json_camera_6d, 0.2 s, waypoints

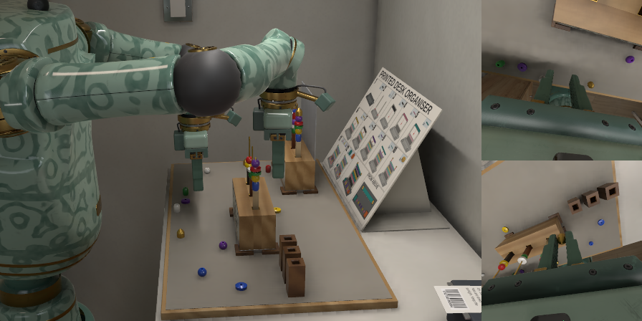R 69 16 1183, 2 94 34, -9 34 -94, 15. L -91 46 1382, 3 94 34, 8 33 -94, 28. Camera 1412, -1 -94 -34
{"right": {"position": [0.069, 0.016, 1.183], "rotation": [0.996, 0.015, -0.090, -0.089, 0.341, -0.936], "gripper": 0.015}, "left": {"position": [-0.091, 0.046, 1.382], "rotation": [0.997, -0.052, 0.064, 0.078, 0.334, -0.939], "gripper": 0.028}}

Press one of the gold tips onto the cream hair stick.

{"right": {"position": [0.042, -0.024, 1.203], "rotation": [0.996, 0.019, -0.088, -0.089, 0.340, -0.936], "gripper": 0.000}, "left": {"position": [-0.125, 0.067, 1.415], "rotation": [0.997, -0.046, 0.066, 0.078, 0.336, -0.939], "gripper": 0.028}}
